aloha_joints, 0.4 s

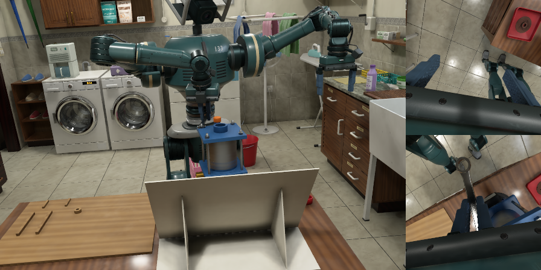R joints 110 29 -104 118 -62 75 107, 311 -49 1104, -22 10 -97, 42 91 0, 12. L joints -18 116 20 105 114 -84 23, 395 406 1168, 0 0 -100, 0 -100 0, 110. Torso joints 493. Base. Camera 1523 -314 1463, -93 19 -33, 22 97 -6
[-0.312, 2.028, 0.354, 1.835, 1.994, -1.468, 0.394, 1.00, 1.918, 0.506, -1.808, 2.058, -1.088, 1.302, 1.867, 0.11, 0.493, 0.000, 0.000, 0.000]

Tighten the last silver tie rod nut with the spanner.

[-0.313, 2.029, 0.355, 1.835, 1.994, -1.468, 0.394, 1.00, 1.938, 0.519, -1.783, 2.114, -1.073, 1.311, 1.865, 0.00, 0.493, 0.000, 0.000, 0.000]
